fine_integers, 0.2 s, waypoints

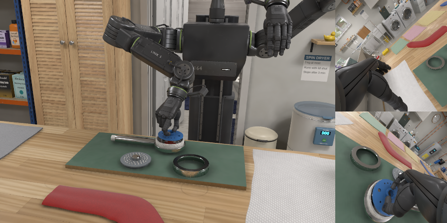R 548 -112 58, 0 -1 -100, 93 -38 1, 11, tips 15 23 91, 15 54 92, 5 38 53, -8 35 47, -18 35 43. L 548 154 334, 0 0 -100, -100 0 0, 81, tips 13 10 103, 18 -89 104, 3 -90 105, -11 -90 102, -24 -88 86. Camera 1423 20 446, -93 -15 -33, -17 99 2
54762,-11171,5828,26022,17482,-8,1055,1511,2279,9070,1487,5405,9176,542,3783,5284,-849,3500,4692,-1815,3490,4271,54753,15418,33387,22208,-22206,-27,8060,1264,1034,10330,1774,-8904,10425,338,-8954,10525,-1054,-9011,10210,-2367,-8788,8574

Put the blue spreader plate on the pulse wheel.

54880,-11412,5819,26136,17251,4,0,1508,3047,8806,1671,4534,8803,542,3785,5276,-859,3520,4667,-1782,3490,4268,54764,15431,33410,22219,-22208,-13,8060,1264,1034,10330,1774,-8904,10425,338,-8954,10525,-1054,-9011,10210,-2367,-8788,8574
